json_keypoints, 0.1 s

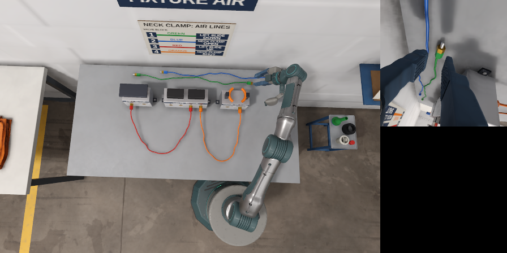R 674 -345 60, 30 42 -86, -92 38 -13, 28. Base. Camera 365 172 1310, 16 -6 -99, -33 -94 0
{"arm": {"points": [638.7, -395.5, 162.9, 696.5, -354.0, 63.3, 652.4, -335.8, 57.0]}, "base": [0.0, 0.0, 0.000]}

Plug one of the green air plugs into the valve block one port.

{"arm": {"points": [638.9, -393.2, 159.4, 696.7, -351.7, 59.8, 652.6, -333.5, 53.4]}}
